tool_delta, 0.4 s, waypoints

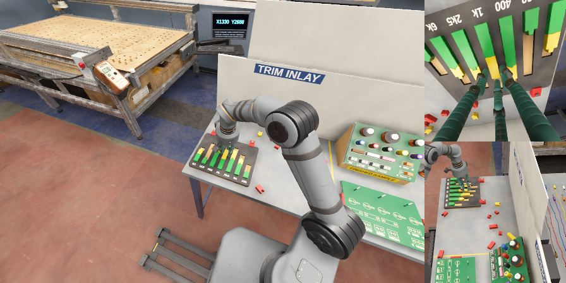R 73 653 484, 5 99 15, -99 7 -12, 31. Base. Camera 680, 0 77 64, 100 0 0

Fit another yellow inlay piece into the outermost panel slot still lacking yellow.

R499499496500500501511 B500501500
